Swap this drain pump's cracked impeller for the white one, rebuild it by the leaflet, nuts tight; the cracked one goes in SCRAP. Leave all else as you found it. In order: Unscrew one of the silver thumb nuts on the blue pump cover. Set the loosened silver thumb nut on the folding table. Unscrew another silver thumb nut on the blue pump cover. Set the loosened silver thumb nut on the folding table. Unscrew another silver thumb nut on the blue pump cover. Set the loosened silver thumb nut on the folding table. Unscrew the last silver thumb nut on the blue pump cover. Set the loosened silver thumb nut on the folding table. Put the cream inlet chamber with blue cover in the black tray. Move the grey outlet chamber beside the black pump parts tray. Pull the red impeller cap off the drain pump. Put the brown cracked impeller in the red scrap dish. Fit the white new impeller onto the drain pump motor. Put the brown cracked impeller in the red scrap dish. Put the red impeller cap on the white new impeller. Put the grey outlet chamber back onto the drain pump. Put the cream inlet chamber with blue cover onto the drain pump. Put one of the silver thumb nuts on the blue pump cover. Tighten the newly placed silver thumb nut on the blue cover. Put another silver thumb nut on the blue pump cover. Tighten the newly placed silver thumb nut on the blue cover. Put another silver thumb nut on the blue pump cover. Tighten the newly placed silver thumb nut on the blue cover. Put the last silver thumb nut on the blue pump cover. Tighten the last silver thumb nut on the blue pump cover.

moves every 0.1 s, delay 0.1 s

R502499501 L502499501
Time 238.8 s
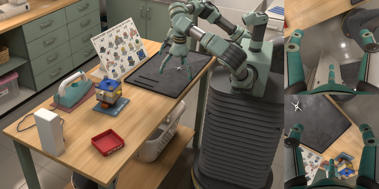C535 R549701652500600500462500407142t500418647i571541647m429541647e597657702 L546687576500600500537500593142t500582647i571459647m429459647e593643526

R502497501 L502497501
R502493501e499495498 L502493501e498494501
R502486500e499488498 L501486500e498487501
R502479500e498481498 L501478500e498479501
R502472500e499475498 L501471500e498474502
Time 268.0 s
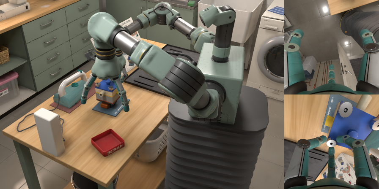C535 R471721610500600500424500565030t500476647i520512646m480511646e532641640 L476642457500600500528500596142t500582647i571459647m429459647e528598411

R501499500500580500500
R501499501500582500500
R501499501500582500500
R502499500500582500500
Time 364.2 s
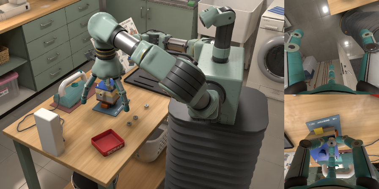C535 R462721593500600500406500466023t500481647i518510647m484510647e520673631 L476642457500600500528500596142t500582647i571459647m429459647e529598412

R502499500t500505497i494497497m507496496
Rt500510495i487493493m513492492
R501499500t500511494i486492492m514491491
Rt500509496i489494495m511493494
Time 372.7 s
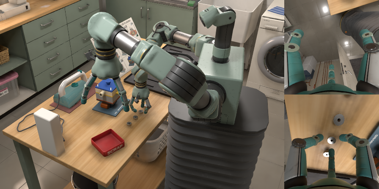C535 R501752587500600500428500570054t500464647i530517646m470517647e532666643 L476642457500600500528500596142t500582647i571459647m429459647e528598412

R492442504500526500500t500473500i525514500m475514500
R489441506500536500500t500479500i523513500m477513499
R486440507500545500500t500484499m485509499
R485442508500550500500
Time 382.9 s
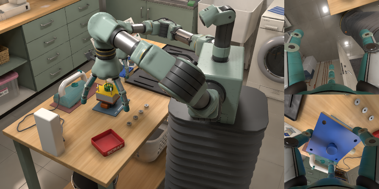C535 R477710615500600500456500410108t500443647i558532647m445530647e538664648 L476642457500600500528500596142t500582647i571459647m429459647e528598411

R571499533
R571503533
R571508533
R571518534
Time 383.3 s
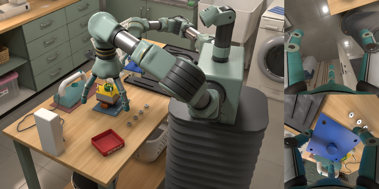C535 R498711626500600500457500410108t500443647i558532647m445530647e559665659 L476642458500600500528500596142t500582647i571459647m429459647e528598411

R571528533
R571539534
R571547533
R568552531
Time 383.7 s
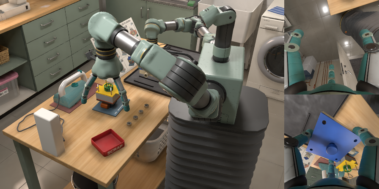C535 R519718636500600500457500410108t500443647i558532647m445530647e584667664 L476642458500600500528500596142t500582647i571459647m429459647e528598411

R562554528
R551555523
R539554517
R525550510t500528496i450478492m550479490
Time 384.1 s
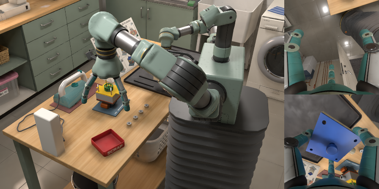C535 R539736646500600500456500410108t500443647i558532647m445530647e606665663 L477642458500600500528500596142t500582647i571459647m429459647e528598412

R514543505
R506533502
R503523500t500521498i462482497m538482495
R501512499500499501500t500507500i487494501m514494501
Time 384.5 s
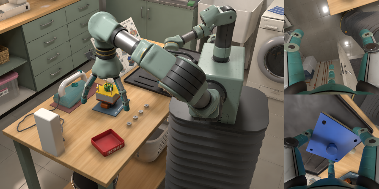C535 R545750649500600500456500410108t500443647i558532647m445530647e609666662 L476642458500600500528500596142t500582647i571459647m429459647e528598412

R501505499t500499500i501500500m499500500
Rt500498500i501501500m498501500
R501499499500500500500t500497500i502502500m498502500
Rt500497500i503502500m497502500
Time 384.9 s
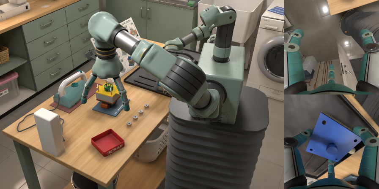C535 R545754649500600500457500410113t500441647i560533647m442531647e608667662 L477642458500600500528500596142t500582647i571459647m429459647e528598412

Rt500484500i511507500m490507500
Ri509506500m490507500
Rt500488499i504504499m495504499
Ri498499499
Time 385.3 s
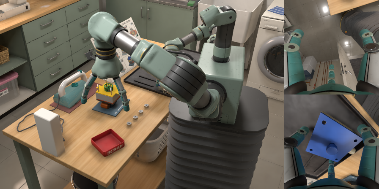C535 R545754649500600500457500410137t500427648i570539647m433537647e608667663 L476642458500600500528500596142t500582647i571459647m429459647e528598412

Ri497498500m501500500
Ri498499500
hold
hold
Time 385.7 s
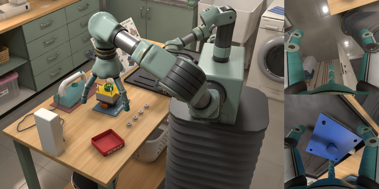C535 R545754649500600500457500410138t500423647i567538647m433538647e608667663 L476642458500600500528500596142t500582647i571459647m429459647e528598412

hold
hold
R501499498
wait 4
R500494499
R500488499
R500476499
R500464499
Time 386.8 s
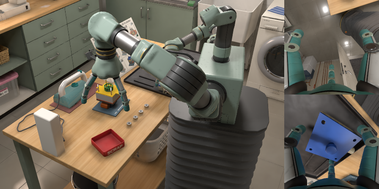C535 R545753648500600500457500410138t500423647i566538647m433538647e608667662 L476642458500600500528500596142t500582647i571459647m429459647e528598412

R497452498500497500500
R493445495500491500500
R480440489500478500500
R468438482500465500500
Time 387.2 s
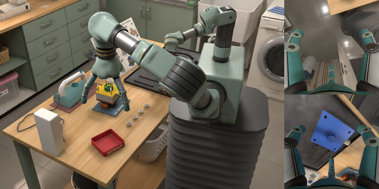C535 R544741648500600500459500409138t500423647i566538647m433538647e611664662 L477642458500600500528500596142t500582647i571459647m429459647e528598412

R452439475500449500500e445509508
R440442469500438500500e428507507
R432449466501430500500
R430459464501426500500
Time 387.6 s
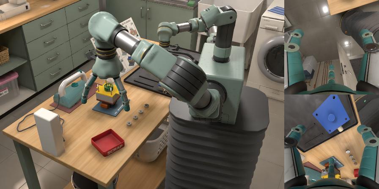C535 R531723642499600500503500400138t500423647i566538647m433538647e598666664 L477642458500600500528500596142t500582647i571459647m429459647e528598412

R429472463501425500500
R429483463501424500500
R429491463501424500500
R429495463500424500500
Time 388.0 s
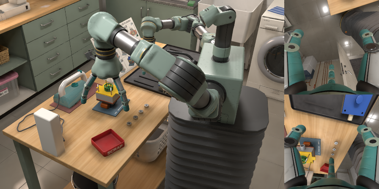C535 R509713631500600500573500431138t500423647i566538647m433538647e572664662 L476642458500600500529500596142t500582647i571459647m429459647e528598412

R429497463500424500500
R429498463500424501500
R429498463500424501500
R430499464500425501500
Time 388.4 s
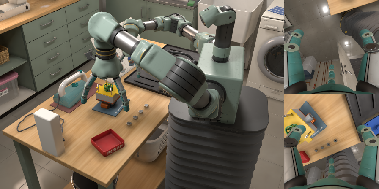C535 R487712620501600500600499505138t500423647i566538647m433538647e548660654 L476642458500600500528500596142t500582647i571459647m429459647e528598411

R434500467500430501500
R441502470500438501500
R455505477500451501500
R469508484500465502500
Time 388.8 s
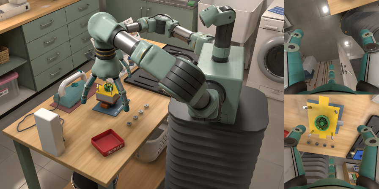C535 R466712610501600500569499572138t500423647i566538647m433538647e529655640 L476642457500600500528500596142t500582647i571459647m429459647e528598411

R483507491500479501500
hold
hold
hold
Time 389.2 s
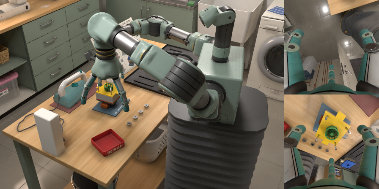C535 R458714605501600500544500590138t500423647i566538647m433538647e522655634 L476642457500600500528500596142t500582647i571459647m429459647e528598411

hold
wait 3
R502499502
hold
hold
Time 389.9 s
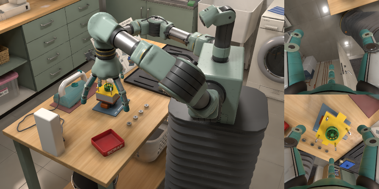C535 R457715605500600500543500590138t500423647i566538647m433538647e522655633 L476642457500600500528500596142t500582647i571459647m429459647e528598411

hold
hold
R502502501
R503507501
R503517501
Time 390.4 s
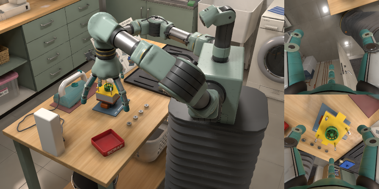C535 R457715606500600500543500590138t500423647i566538647m433538647e522655634 L476642457500600500528500596142t500582647i571459647m429459647e528598411

R503525500
R502533500
R501538500
R501539500
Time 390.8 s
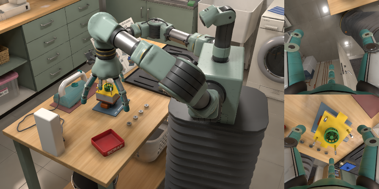C535 R458721606500600500543500590138t500423647i566538647m433538647e523659634 L476642457500600500528500596142t500582647i571459647m429459647e528598411

R501537500
R502529500
R502520500
R502511500
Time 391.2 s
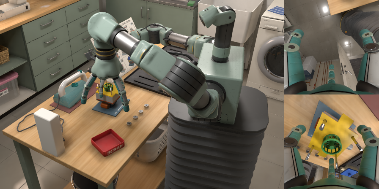C535 R458733606501600500543500590138t500423647i566538647m433538647e522666634 L476642457500600500528500596142t500582647i571459647m429459647e528598411

hold
hold
Rt500504500i497498500m503498500
Rt500505500i496498500m504498500
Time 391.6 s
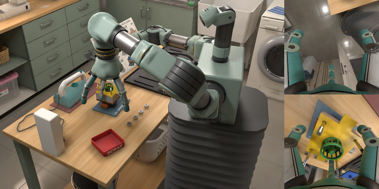C535 R458736606500600500543500590138t500423647i566538647m433538647e522668633 L476642457500600500528500596142t500582647i571459647m429459647e528598411

Rm504498500
Rt500503500i497498500m504498500
Rt500502500i497498500m504498500
Rt500502500i497498500m504498500
Rt500503500i497498500m504498500
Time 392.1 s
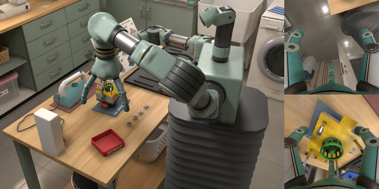C535 R458736606500600500543500590124t500429647i560535647m440535647e522668633 L476642457500600500528500596142t500582647i571459647m429459647e528598411

Rt500503500i497498500m504498500
Rt500503500i501501500m499500500
Rt500503500m499501500
Rt500503500
Rt500503500
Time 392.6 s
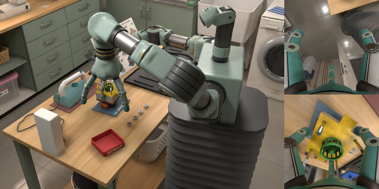C535 R458736606500600500543500590120t500434647i561535647m441534647e522668634 L476642457500600500528500596142t500582647i571459647m429459647e528598411

Rt500503500
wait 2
Rt500501500
Rt500497500
Rt500505501i489493502m511493502
Rt500499500i498499500m502499500
Rt500501500i502501500m499501500
R501499500t500500499i502502499m498502499
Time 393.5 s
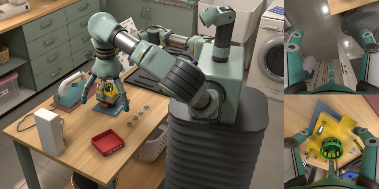C535 R458736606500600500543500590114t500439647i559533647m442533647e522668634 L476642457500600500528500596142t500582647i571459647m429459647e528598411

hold
hold
Rt500501500
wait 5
Rt500506501i485492502m515492502
Rt500520499i467481500m533481499
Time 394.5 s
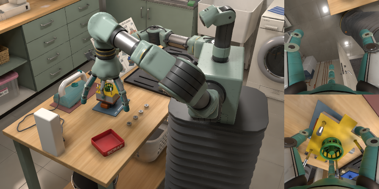C535 R458736606500600500543500590116t500440646i561535647m440534646e522668633 L476642457500600500528500596142t500582647i571459647m429459647e528598411

Rt500496500i499499500m502499500
Rt500509500i482491501m519490501
Rt500524498i464481497m536481497
Rt500534495i452475492m548474491
Rm547475491
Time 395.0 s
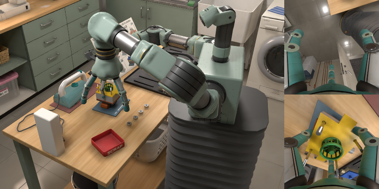C535 R458736606500600500543500590108t500443647i557531647m444531647e522668633 L476642457500600500528500596142t500582647i571459647m429459647e528598411

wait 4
R502495501
R502490501
R502481501
R501473500m548477490
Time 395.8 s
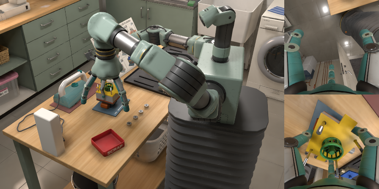C535 R458735606500600500543500590108t500443647i557531647m444531647e522667634 L476642457500600500528500596142t500582647i571459647m429459647e528598411

R501467500
R501462500
R502461500
R502461500
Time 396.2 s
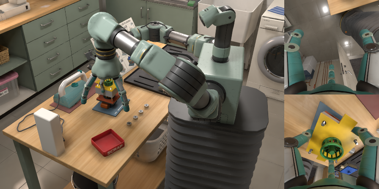C535 R458726606500600500543500590108t500443647i557531647m444531647e522662634 L476642457500600500528500596142t500582647i571459647m429459647e528598411

R502462500
R502464500i452477491m547477491
R501470500e499488497
R501477500e499492497
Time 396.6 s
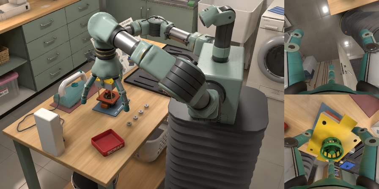C535 R458715606500600500543500590108t500443647i557531647m444531647e523655634 L476642457500600500528500596142t500582647i571459647m429459647e528598411

R501486500e498498497
Re498498497
hold
hold
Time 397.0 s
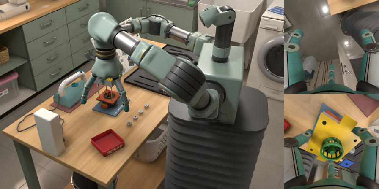C535 R458711606500600500543500590108t500444647i557531647m444531647e523653634 L476642457500600500528500596142t500582647i571459647m429459647e528598411

hold
R505494505
R510490510
R518488522
R526490532
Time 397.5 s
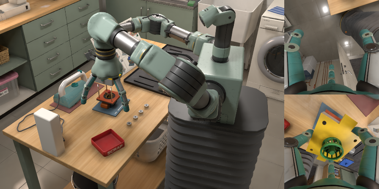C535 R459710607500600500543500590108t500444647i557531647m444531647e524652635 L476642457500600500528500596142t500582647i571459647m429459647e528598411

R535493545
R541495554i451478491m548478490
R545497560
R547498562
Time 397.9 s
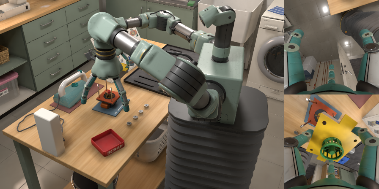C535 R469708621500600500543500590108t500444647i557532647m444531647e533651643 L476642457500600500528500596142t500582647i571459647m429459647e528598411

R548499562
R548498562
R548498562
R548499562
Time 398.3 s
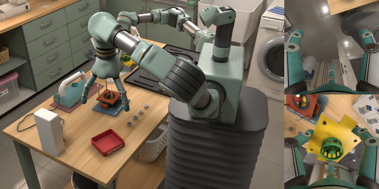C535 R483708640500600500543500590107t500444647i557532647m444531647e550651654 L476642458500600500528500596142t500582647i571459647m429459647e528598411

R548502562
R548507561
R548518561
R547528561
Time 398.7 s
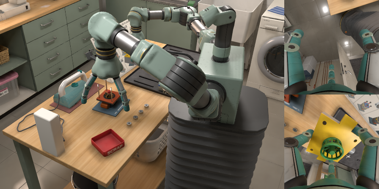C535 R497709659500600500543500590107t500444647i557532647m444531647e566652660 L476642458500600500528500596142t500582647i571459647m429459647e528598411

R547540562
R547548561
R545552558
R542554553
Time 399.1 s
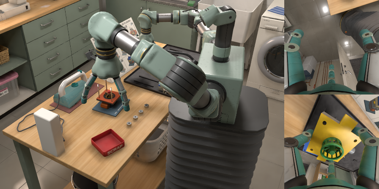C535 R511722678500600500543500590107t500444647i557532647m444531647e579657663 L476642458500600500528500596142t500582647i571459647m429459647e528598411

R535555543t500530495m549479490
R527554533
R517550520
R509543510
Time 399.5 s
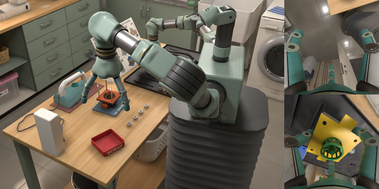C535 R521740692500600499543500590107t500444647i557532647m444531647e584664664 L477642458500600500528500596142t500582647i571459647m429459647e528598411

R504532503
R502522500t500522498i462482497m537482496
R501512499t500508500i487494501m513494501
Rt500499500i501500500m499500500
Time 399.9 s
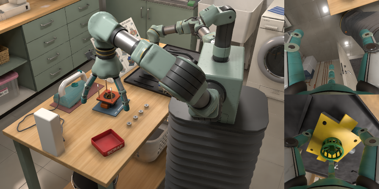C535 R523751694500600500543500590108t500444647i557532647m444531647e583668664 L476642458500600500528500596142t500582647i571459647m429459647e528598411

Rt500498500i502501500m498501500
Rt500497500i502502500m498502500
Rt500496500i503502500m498502500
Rt500484500i510507500m490507500
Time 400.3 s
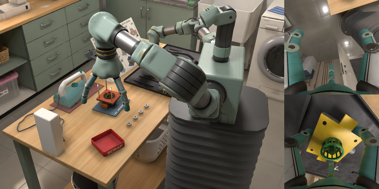C535 R523751694500600500543500590115t500441647i560534647m441533647e582669664 L477642458500600500528500596142t500582647i571459647m429459647e528598411

Rt500484500m490507500
Ri505503500m494504500
Ri498499500m501500500
Rt500498500
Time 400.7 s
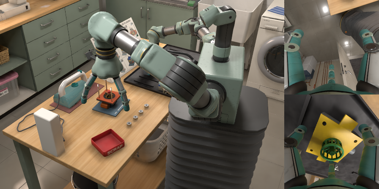C535 R523752694500600500543500590140t500424647i569539647m431540647e582669664 L476642458500600500528500596142t500582647i571459647m429459647e528598411

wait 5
R501498498
hold
R500498498
R500498498
hold
hold
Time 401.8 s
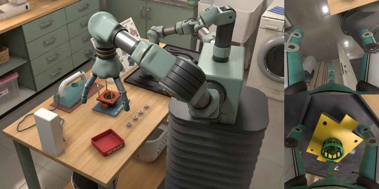C535 R523751694500600500543500590138t500423647i567538647m434538647e582669664 L476642458500600500528500596142t500582647i571459647m429459647e528598411

hold
R501498499 L501499498
L500500496501499501500
L499501493502497502500
L497502490504494504500
L496504487505492505500
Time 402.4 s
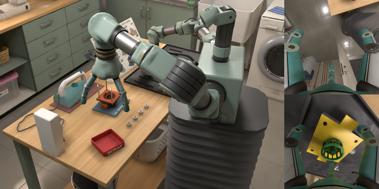C535 R523751694500600500543500590138t500423647i567538647m434538647e582669664 L476642457499600501527499596142t500582647i571459647m429459647e528598411

L494505484507490507500
L492507482509488508500e508520477
L491509481511486509500e510525474
L490510481514484509500e511529472
